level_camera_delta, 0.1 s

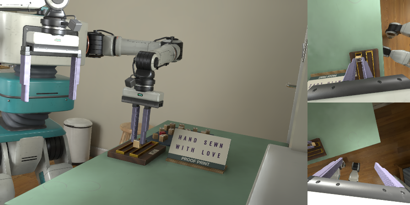R -262 191 1004, 0 100 0, -73 0 -68, 128. L -13 342 1206, 0 100 0, -93 0 37, 21. Base. Camera 418, 2 17 98, 99 -11 0

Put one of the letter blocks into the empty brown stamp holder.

R500500500 L500502500500500500479 B500500500
